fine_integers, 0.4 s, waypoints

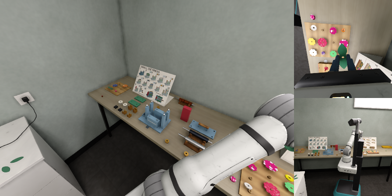R -145 -616 202, 0 0 -100, 46 -89 0, 22. Base. Head -32 36. Camera -3 103 689, 68 -43 -59, -54 -84 0
-14499,-61597,20226,-30502,-7362,-68,2155,0,0,0,-5666,6355

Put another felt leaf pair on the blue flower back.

-14463,-61600,20217,-30499,-7365,-57,1475,-8676,12,-513,-5665,6355
